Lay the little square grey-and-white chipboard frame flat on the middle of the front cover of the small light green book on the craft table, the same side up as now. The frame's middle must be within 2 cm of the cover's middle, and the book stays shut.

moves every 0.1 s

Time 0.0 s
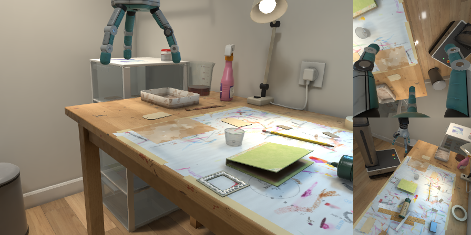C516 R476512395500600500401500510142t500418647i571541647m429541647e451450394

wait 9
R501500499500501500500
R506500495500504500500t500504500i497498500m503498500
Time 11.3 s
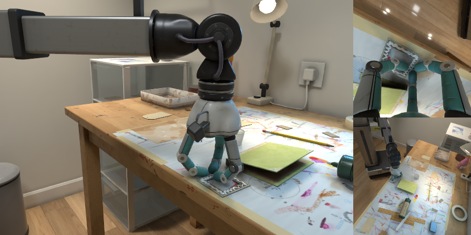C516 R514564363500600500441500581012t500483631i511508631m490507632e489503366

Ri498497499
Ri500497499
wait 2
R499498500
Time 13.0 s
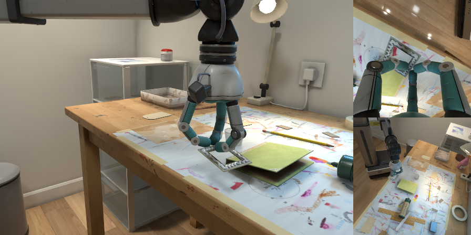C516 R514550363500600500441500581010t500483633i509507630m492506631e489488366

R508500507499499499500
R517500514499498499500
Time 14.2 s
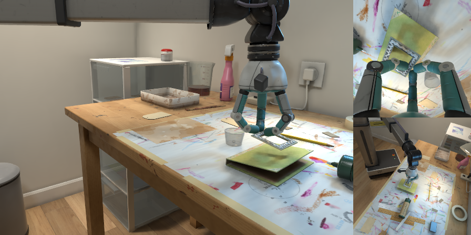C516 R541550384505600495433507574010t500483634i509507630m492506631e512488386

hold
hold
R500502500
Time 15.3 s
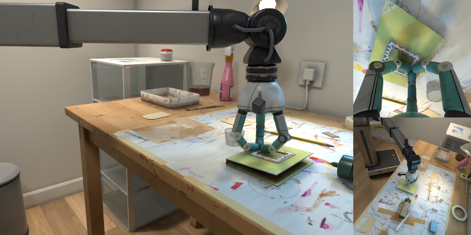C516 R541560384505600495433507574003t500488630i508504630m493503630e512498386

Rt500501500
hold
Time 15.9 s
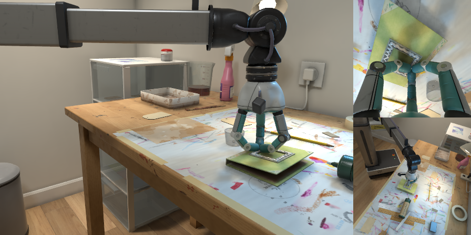C516 R541559384505600495433507574002t500489631i508504630m493503631e512498386

Rt500488503i512507502m487508502
Rt500490502i510506502m489507502
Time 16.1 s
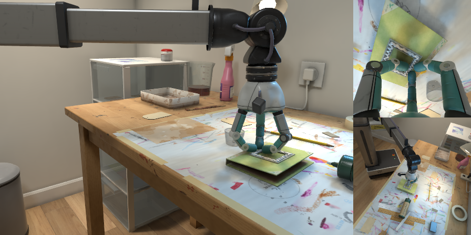C516 R541559384505600495433507574017t500481633i514507631m487507632e512498386

Rt500495500i507505501m492505501
Ri505503501m495503501
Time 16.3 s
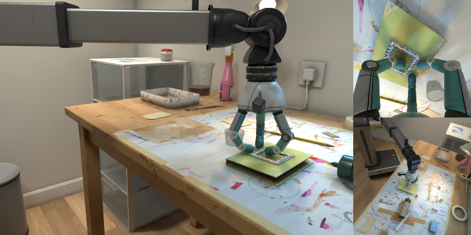C516 R541559384505600495433507574028t500477633i518510632m481511633e513498386

Rm498501500
R500500500499500500500i501500500
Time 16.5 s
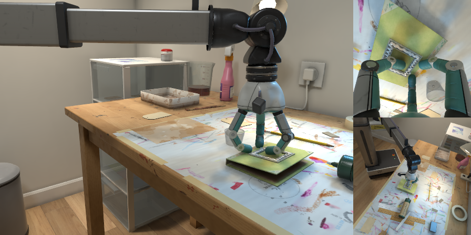C516 R541559384505600495433507574032t500476633i521512633m479512633e513498386

Ri499499500m501500500
R499500501498500499500t500501500
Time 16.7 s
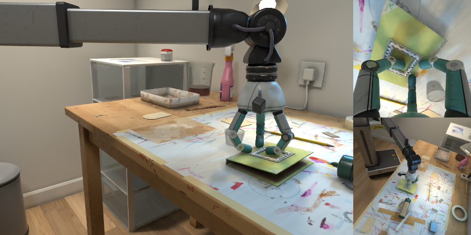C516 R541559384505600495433507574032t500476632i521512633m479512633e513498387

R499500501498500498500
R500499501498500498500
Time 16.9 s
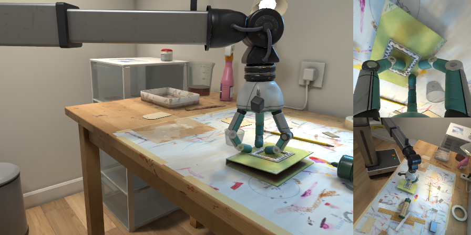C516 R541559384506600493433509573030t500477633i520511633m480512633e512498388

R500499500498500498500
R500499500498500498500
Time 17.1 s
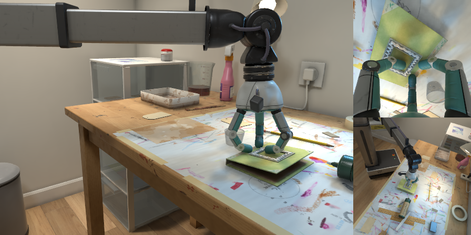C516 R541559384508599491433512573030t500477632i520511633m480512633e511498389

R499499500498500498500
R500499500498500498500
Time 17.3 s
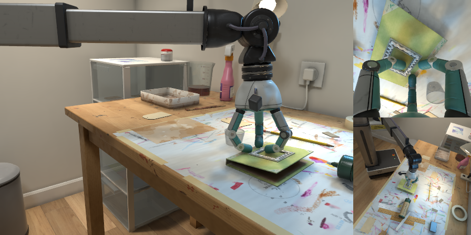C516 R541559384509599490433514573030t500477632i520511633m480512633e510498390

hold
hold
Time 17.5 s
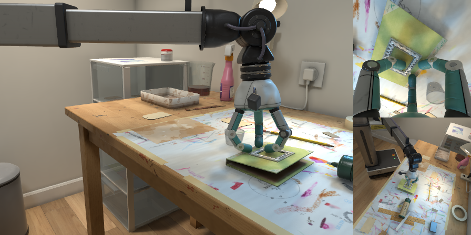C516 R541559384510599489433515573030t500477632i520511633m480512633e509498390

hold
R500497499
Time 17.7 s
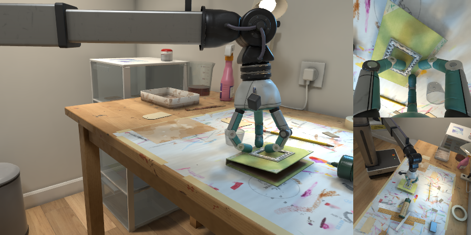C516 R541559384510599489433515573030t500477632i520511633m480512633e509498390

R500491499e500491500
R499483500e499484500
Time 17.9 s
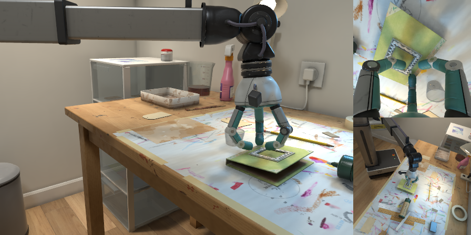C516 R541557384510599489433515573030t500477632i520511633m480512633e509497390

R499476500e499479501
R500471500e498477502
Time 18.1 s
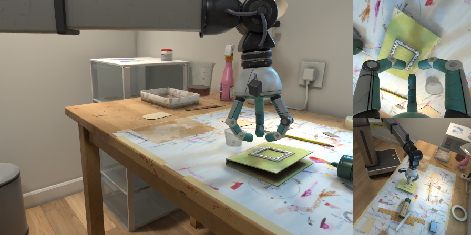C516 R541552384510599489433515573030t500477632i520511633m480512633e509492390

R500471500e499477502
R500471500e499478501
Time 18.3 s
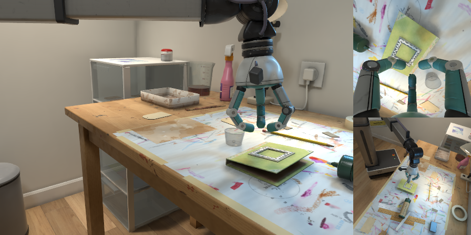C516 R541546384511599488433516573030t500477632i520511633m480512633e509487390

R500471500e499478501
R500472500e500478500
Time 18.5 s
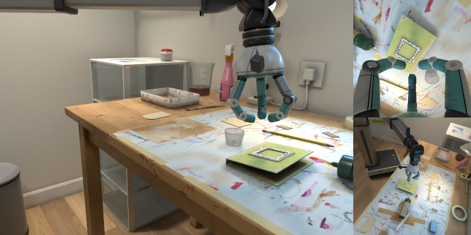C516 R541541384511599488433516573030t500477632i520511633m480512633e509482390

R500477500e501478499
R500485500e501485499
